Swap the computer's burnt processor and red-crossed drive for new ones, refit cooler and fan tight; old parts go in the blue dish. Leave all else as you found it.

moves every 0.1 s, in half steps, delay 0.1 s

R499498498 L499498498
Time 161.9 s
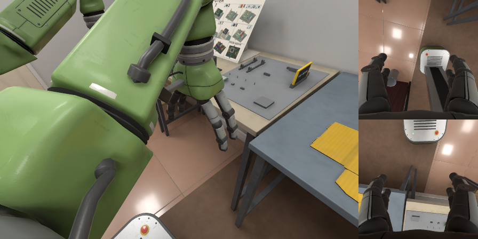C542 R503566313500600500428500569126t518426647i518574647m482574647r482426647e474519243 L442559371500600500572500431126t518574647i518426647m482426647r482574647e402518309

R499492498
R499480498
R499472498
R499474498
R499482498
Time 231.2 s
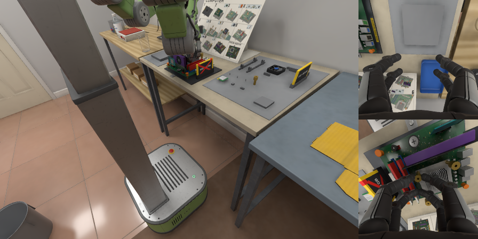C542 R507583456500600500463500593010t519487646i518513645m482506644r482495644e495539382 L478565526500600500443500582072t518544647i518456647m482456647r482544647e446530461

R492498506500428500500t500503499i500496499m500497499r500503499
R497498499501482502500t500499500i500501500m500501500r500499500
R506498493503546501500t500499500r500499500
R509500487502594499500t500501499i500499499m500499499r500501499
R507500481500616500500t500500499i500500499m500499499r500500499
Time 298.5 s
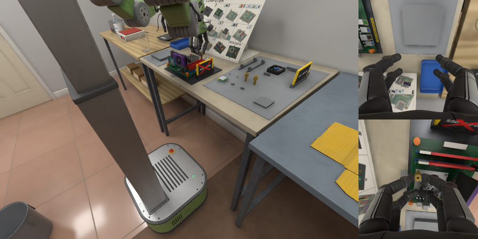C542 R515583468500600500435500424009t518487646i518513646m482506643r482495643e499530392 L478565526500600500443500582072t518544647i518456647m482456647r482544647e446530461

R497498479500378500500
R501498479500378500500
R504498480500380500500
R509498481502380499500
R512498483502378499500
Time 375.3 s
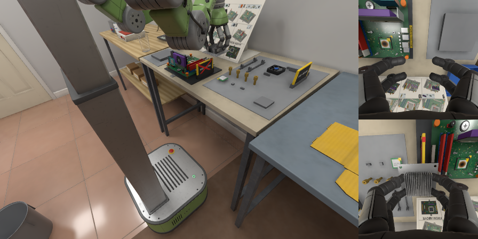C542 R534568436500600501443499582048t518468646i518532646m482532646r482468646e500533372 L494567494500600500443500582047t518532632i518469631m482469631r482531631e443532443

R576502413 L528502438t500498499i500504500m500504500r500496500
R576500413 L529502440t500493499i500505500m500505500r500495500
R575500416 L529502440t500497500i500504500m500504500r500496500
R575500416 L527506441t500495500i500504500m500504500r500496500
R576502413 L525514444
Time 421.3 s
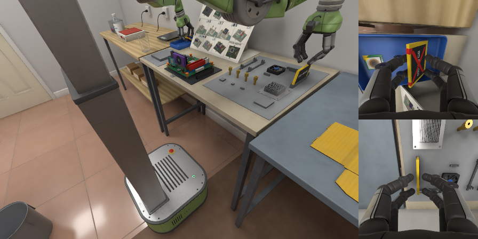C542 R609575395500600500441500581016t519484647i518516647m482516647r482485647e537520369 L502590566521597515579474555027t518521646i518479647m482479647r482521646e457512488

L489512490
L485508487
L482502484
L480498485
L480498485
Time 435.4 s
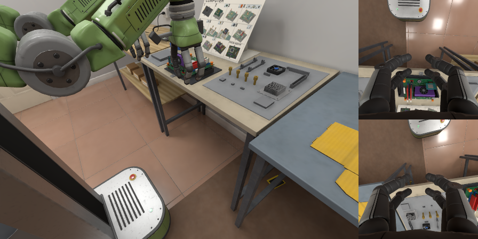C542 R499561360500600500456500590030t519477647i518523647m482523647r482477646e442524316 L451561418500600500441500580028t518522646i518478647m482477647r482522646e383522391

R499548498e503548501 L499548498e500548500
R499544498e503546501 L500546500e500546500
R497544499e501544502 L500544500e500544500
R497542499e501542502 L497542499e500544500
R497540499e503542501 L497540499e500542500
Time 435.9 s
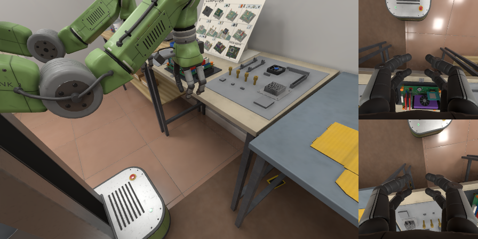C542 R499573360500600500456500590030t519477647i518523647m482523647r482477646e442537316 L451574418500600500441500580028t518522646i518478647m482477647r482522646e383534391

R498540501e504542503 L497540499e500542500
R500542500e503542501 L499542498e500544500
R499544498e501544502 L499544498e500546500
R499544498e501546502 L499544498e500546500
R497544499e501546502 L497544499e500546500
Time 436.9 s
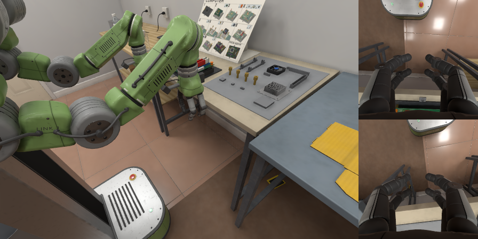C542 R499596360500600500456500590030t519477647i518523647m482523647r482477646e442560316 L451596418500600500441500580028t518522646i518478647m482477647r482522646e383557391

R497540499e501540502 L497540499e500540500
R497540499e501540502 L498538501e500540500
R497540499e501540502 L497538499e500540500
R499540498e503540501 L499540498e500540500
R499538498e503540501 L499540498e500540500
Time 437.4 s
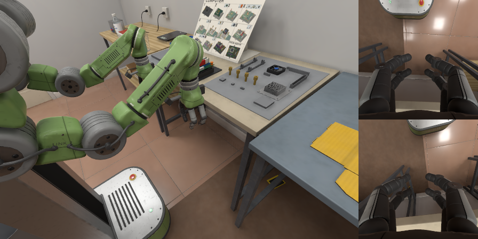C542 R499607360500600500456500590030t519477647i518523647m482523647r482477646e442571316 L451607418500600500441500580028t518522646i518478647m482477647r482522646e383568391

R500538500e503540501 L498540501e500542500
R498538501e501538502 L498538501e500540500
R497538499e501538502 L499536498e500538500
R497538499e501538502 L499536498e500538500
R499536498e503538501 L497538499e500540500
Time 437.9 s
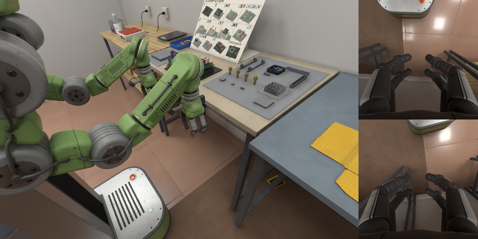C542 R499618360500600500456500590030t519477647i518523647m482523647r482477646e442581316 L451618418500600500441500580028t518522646i518478647m482477647r482522646e383578390

R499538498e503540501 L498540501e500542500
R499538498e501540502 L500538500e500540500
R498540501e501540502 L499538498e500540500
R498540501e501540502 L499540498e500540500
R497540499e501540502 L497540499e500540500
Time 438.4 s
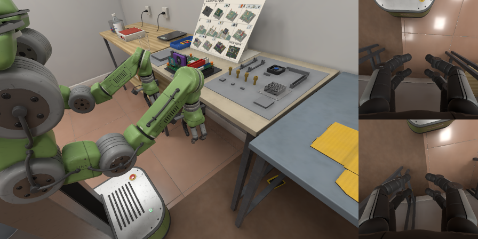C542 R499628360500600500456500590030t519477647i518523647m482523647r482477646e442592316 L451628418500600500441500580028t518522646i518478647m482477647r482522646e383589390

R499536498e501538502 L498538501e500540500
R499536498e503536501 L498536501e500538500
R500534500e503536501 L499534498e502536499
R497534499e501536502 L499534498e500536500
R497536499e501538502 L499538498e500538500
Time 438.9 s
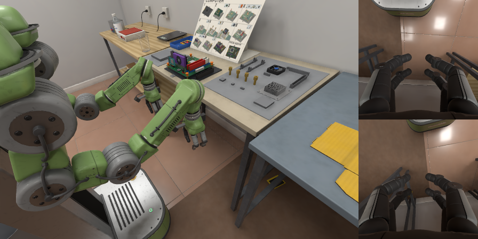C542 R499638360500600500456500590030t519477647i518523647m482523647r482477646e442602316 L451638418500600500441500580028t518522646i518478647m482477647r482522646e383599390

R499538498e501538502 L500538500e500538500
R500536500e503536501 L498536501e500538500
R500534500e501534502 L498534501e500536500
R498530501e501532502 L499530498e500532500
R497524499e503528501 L499524498e503528501
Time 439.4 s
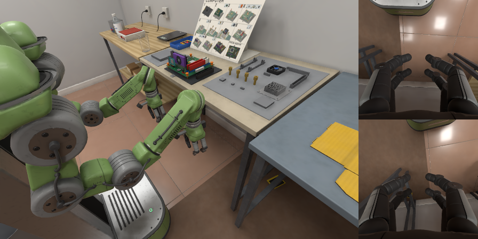C542 R499648360500600500456500590030t519477647i518523647m482523647r482477646e442612316 L451648418500600500441500580028t518522646i518478647m482477647r482522646e383609391

R499518498e504522503 L499518498e503524501
R499512498e503512501 L498512501e503516501
Le500504500
hold
Re502502504 L499500498e502500499
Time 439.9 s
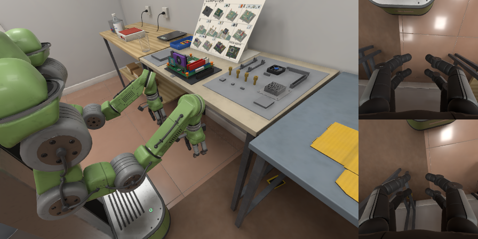C542 R499651360500600500456500590030t519477647i518523647m482523647r482477646e442616316 L451651418500600500441500581028t518522646i518478647m482477647r482522646e383614391

hold
hold
hold
R498502501 L497502499
R498510501e501508502 L497510499e500510500
R500518500e501516502 L500518500e500520500
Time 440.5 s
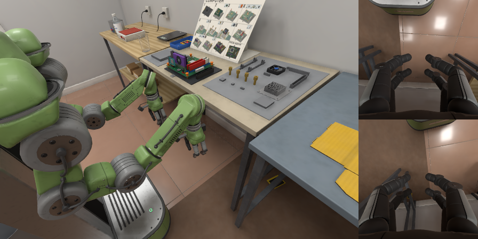C542 R499652360500600500456500590030t519477647i518523647m482523647r482477646e442617316 L451652418500600500441500581028t518522646i518478647m482477647r482522646e383614391

R499526498e501526502 L500524500e502528499
R499530498e501532502 L500530500e500532500
R497538499e500538500 L499538498e500538500
R498544501e501544502 L499544498e500544500
R500552500e501550502 L500550500e500550500
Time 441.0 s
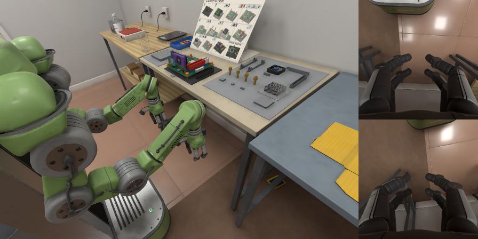C542 R499659360500600500456500590030t519477647i518523647m482523647r482477646e442624316 L451659418500600500441500580028t518522646i518478647m482477647r482522646e383621391

R499550498e501550502 L500550500e500550500
R499546498e500548500 L498548501e500548500
R499544498e501546502 L497546499e500546500
R500544500e503544501 L497544499e500546500
R498542501e501544502 L500542500e500544500
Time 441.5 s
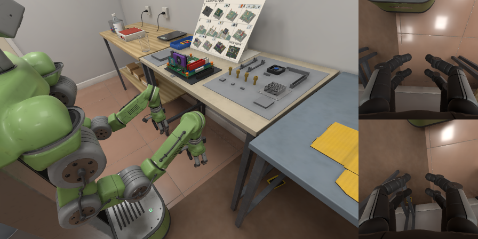C542 R499672360500600500456500590030t519477647i518523647m482523647r482477646e442637316 L450672418500600500441500580028t518522646i518478647m482477647r482522646e383634391

R498542501e501544502 L500542500e500544500
R499544498e501544502 L499544498e500544500
R499544498e501544502 L499544498e500546500
R499544498e501546502 L500546500e500546500
R500542500e501544502 L500542500e500544500
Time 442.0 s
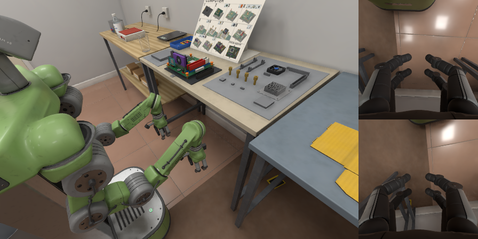C542 R499684360500600500456500590030t519477647i518523647m482523647r482477646e442649316 L451684418500600500441500580028t518522646i518478647m482477647r482522646e383646390

R500544500e501544502 L498542501e500544500
R498542501e501542502 L498540501e500544500
R497544499e500544500 L499544498e500546500
R499542498e501544502 L499542498e500544500
R500544500e501544502 L500544500e500544500
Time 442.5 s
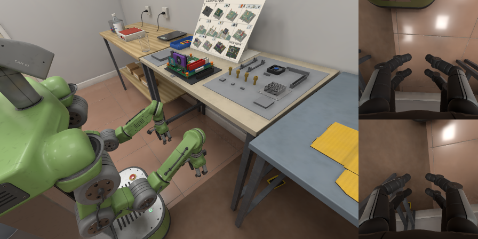C542 R499696360500600500456500590030t519477647i518523647m482523647r482477646e442661316 L451696418500600500441500580028t518522646i518478647m482477647r482522646e383658391

R500542500e501542502 L500542500e500542500
R497540499e501540502 L500540500e500542500
R497540499e501542502 L497542499e500542500
R500540500e503542501 L498540501e500542500
R500542500e503542501 L500542500e500542500
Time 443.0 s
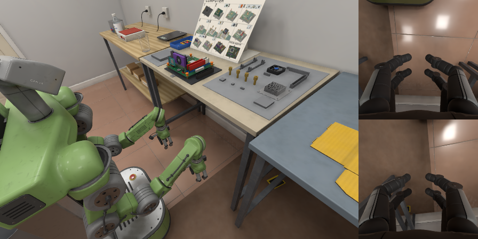C542 R499707360500600500456500590030t519477647i518523647m482523647r482477646e442672316 L451707418500600500441500580028t518522646i518478647m482477647r482522646e383669391

R500542500e501542502 L500542500e500542500
R499542498e501542502 L499542498e500544500
R500540500e501542502 L499540498e500544500
R500540500e501540502 L500538500e500542500
R500538500e501538502 L500538500e500538500
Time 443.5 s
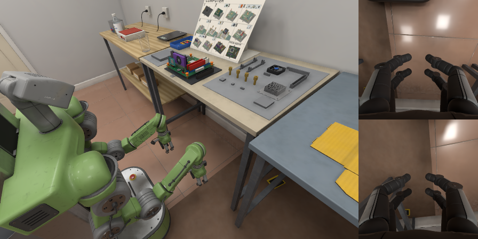C542 R499719360500600500456500590030t519477647i518523647m482523647r482477646e442683316 L450719418500600500441500580028t518522646i518478647m482477647r482522646e383680391

R497536499e500538500 L500536500e500538500
R497536499e501538502 L499536498e500538500
R500538500e501540502 L498538501e500540500
R500540500e503540501 L498542501e500542500
R500540500e501540502 L500542500e500542500
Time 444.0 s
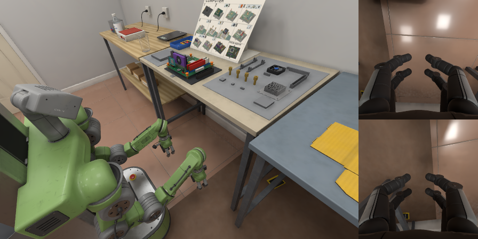C542 R499729360500600500456500590030t519477647i518523647m482523647r482477646e442694316 L450729418500600500441500581028t518522646i518478647m482477647r482522646e383691391

R499536498e501538502 L500536500e500538500
R499530498e501532502 L500530500e503534501
R500524500e503526501 L499522498e503528501
R500516500e504518503 L499516498e502518499
R500506500e503510501 Le500508500
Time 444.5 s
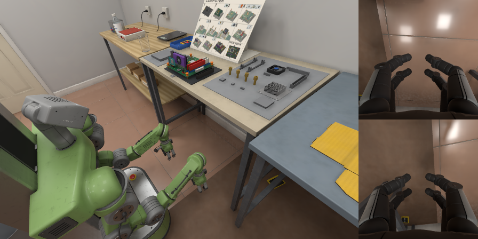C542 R499738360500600500456500590030t519477647i518523647m482523647r482477646e442703316 L450738418500600500441500580028t518522646i518478647m482477647r482522646e383700391

Re503504501 Le500504500
hold
hold
hold
B502499504
L500500500 B509497513
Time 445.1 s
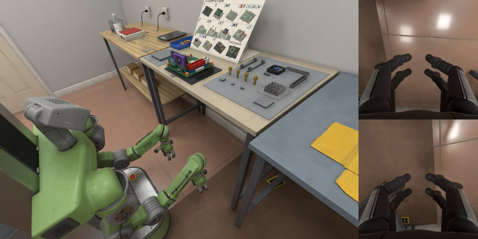C542 R499739360500600500456500590030t519477647i518523647m482523647r482477646e442704316 L450739418500600500441500580028t518522646i518478647m482477647r482522646e383701391

B518495526
R500502500 B526493539
B534491551
B540490561
B546489569
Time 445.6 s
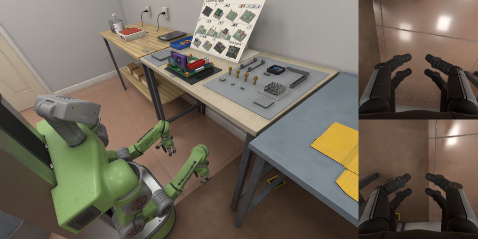C542 R505739376500600500446500584030t519477647i518523647m482523647r482477646e453704327 L451739429500600500432500574028t518522646i518478647m482477647r482522646e387701394

B549488574
B552488577
B551488577
B550488576
B547489572
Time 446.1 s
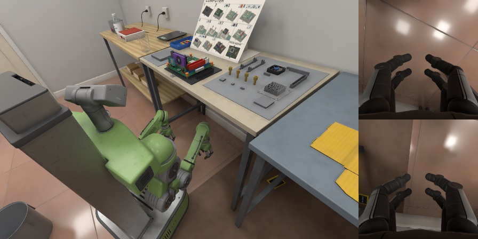C542 R513739420500600500426500567030t519477647i518523647m482523647r482477646e476704358 L446739456500600500415500553028t518522646i518478647m482477647r482522646e394701405

B543490564
B537491555
B529492544
B520494532
B512497518
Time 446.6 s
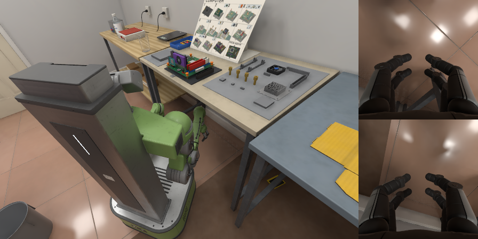C542 R510739456500600500413500549030t519477647i518523647m482523647r482477646e488704388 L437739476500600499405500533028t518522646i518478647m482477647r482522646e397701416

hold
hold
hold
hold
hold
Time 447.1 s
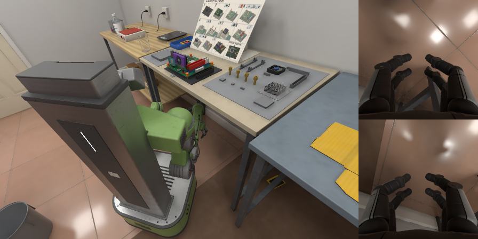C542 R509739461500600500411500546030t519477647i518523647m482523647r482477646e489704392 L436739479500600500404500530028t518522646i518478647m482477647r482522646e397701417

R519502493501508497500
R542506487502518495500i500499500e506504495
R567508482501526493500t500504499i500494498m500494499r500505499e510500493
R583510479503532492500t500502500i500498500m500498500r500502500e512498492
R596512475504538489500t500503499i500495499m500495499r500505499e514504493
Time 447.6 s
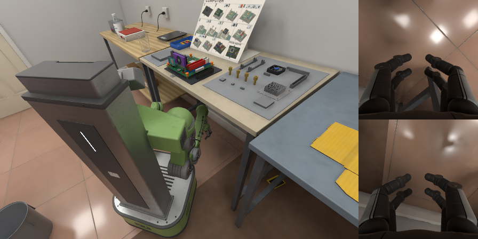C542 R519740458504600501419503558025t519479646i518520646m482521646r482479646e490705391 L436739479500600500404500530028t518522646i518478647m482477647r482522646e397701417

R604514471505542487500t500507498i500490497m500490497r500510497e515512495
R605514470507542486500t500500501i500501501m500500501r500500501
R605516470507542488500t500498501i500503501m500503501
R606514472507542488500
R606514472507542488500t500500501m500501500r500499500
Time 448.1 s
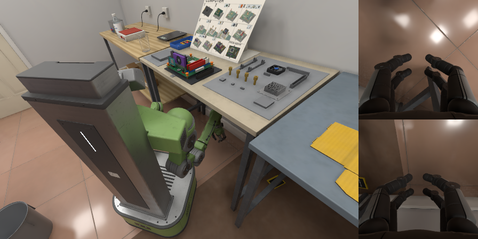C542 R547745451514599503446505584022t519481646i518518646m482518646r482481647e495708391 L436739479500600500404500530028t518522646i518478647m482477647r482522646e398702417

R605514470509542487500t500501500
R603516469511542486500t500502500i500499500m500499500r500501500
R601522466508542485500t500504499i500495499m500495499r500506499
R597530461504544480500t500501500i500499500m500499500r500502500
R588538456498546477500t500503499i500496499m500496499r500504499
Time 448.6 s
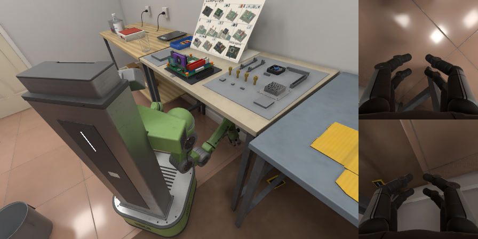C542 R575750443525597502482502598018t519483646i518517646m482517646r482484646e503712393 L436739479500600500404500530028t518522646i518478647m482477647r482522646e398702417

R580544454493546472500t500499500i500501500m500501500r500499500
R569548454493542470500t500500501i500500501m500500501
R558550455493538470500t500500501r500499501
R551550454494536469500t500503499i500496499m500496499r500505499
R549552455498536468500t500501500i500499500m500499500r500501500
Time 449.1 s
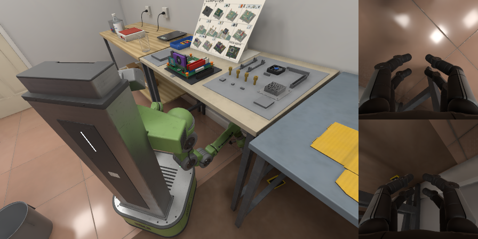C542 R595762430544588483522507597017t519484647i518516647m482516647r482484646e507717393 L436739479500600500404500530028t518522646i518478647m482477647r482522646e398702417

R549552453498534468500
R549552450498532468500
R549548448496526473500t500501500i500499500m500499500r500500501
R544546448492518477500i500499500m500499500r500499501
R540538448490514483500t500504498i500495498m500495498r500505498
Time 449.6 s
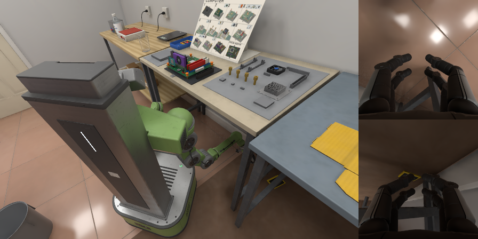C542 R608776417558574466549501587014t519485647i518515646m482515646r482485647e509720393 L436739479500600500404500530028t518522646i518478647m482477647r482522646e398702417

R534534451491512485500t500501500i500499500m500499500r500501500
R528524460493510486500
R519518471495506489500i500502501m500502501
R511508486497504495500t500499500
R502502495
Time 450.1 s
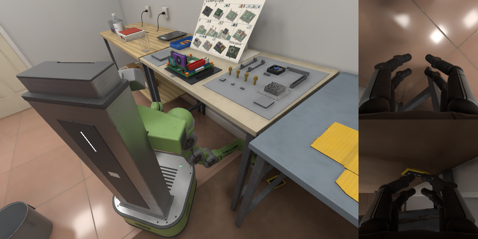C542 R616783406562565456557500582012t519486647i518514646m482514646r482486647e515719394 L436739479500600500404500530028t518522646i518478647m482477647r482522646e398702417

hold
hold
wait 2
R501498502
hold
R499496503
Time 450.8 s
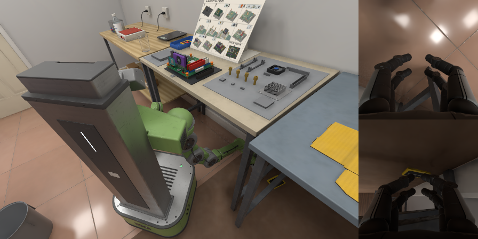C542 R616783406562565456558500582013t519486646i518514646m482514646r482486647e515719395 L436739479500600500404500530028t518522646i518478647m482477647r482522646e398702417

hold
hold
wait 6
R509504487499500498500
R516510473
R520514466498500496500
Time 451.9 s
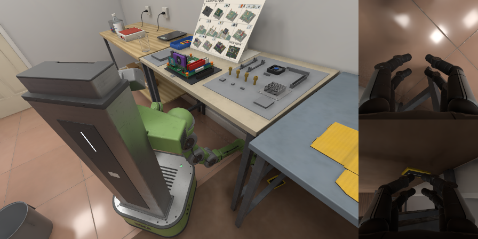C542 R617784405563564455558500582013t519486646i518514646m482514646r482486647e516719395 L436739479500600500404500530028t518522646i518478647m482477647r482522646e398702417

R520514466
R520514466498500496500
R520514466
R520514468
R524512471
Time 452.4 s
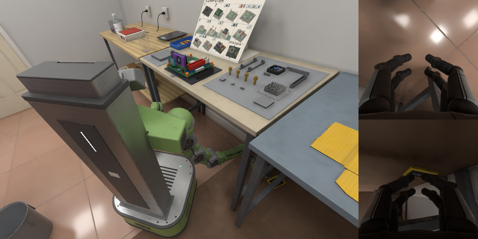C542 R623788396564562455558500582013t519486646i518514646m482514646r482486647e519718393 L436739479500600500404500530028t518522646i518478647m482477647r482522646e398702417

R524510476
R524508480
R521506483
R520504486
R512502492
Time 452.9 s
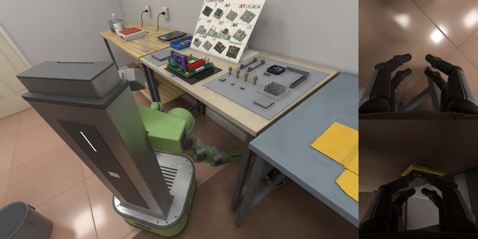C542 R629791390564562455558500582013t519486646i518514646m482514646r482486647e526715393 L436739479500600500404500530028t518522646i518478647m482477647r482522646e398702417

hold
hold
R500498500499500498500
hold
hold
